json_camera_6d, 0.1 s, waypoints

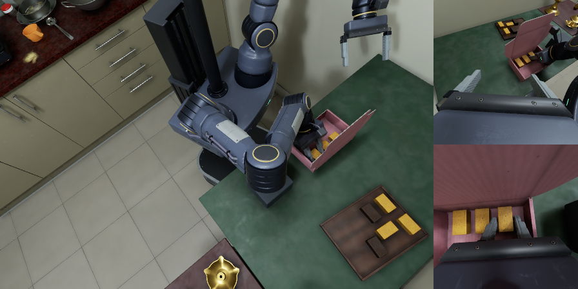R 358 33 928, 47 72 51, -78 61 -13, 39. L 479 -274 825, 15 96 24, -98 12 14, 110. Base. Camera 931, -18 -41 -89
{"right": {"position": [0.358, 0.033, 0.928], "rotation": [0.408, 0.339, -0.848, -0.782, 0.608, -0.133], "gripper": 0.039}, "left": {"position": [0.479, -0.274, 0.825], "rotation": [-0.104, 0.261, -0.960, -0.983, 0.122, 0.140], "gripper": 0.110}, "base": [0.000, 0.000, 0.000]}

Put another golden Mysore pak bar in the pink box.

{"right": {"position": [0.351, 0.021, 0.905], "rotation": [0.403, 0.348, -0.847, -0.786, 0.606, -0.125], "gripper": 0.039}, "left": {"position": [0.478, -0.274, 0.824], "rotation": [-0.104, 0.259, -0.960, -0.982, 0.125, 0.140], "gripper": 0.110}, "base": [0.000, 0.000, 0.000]}
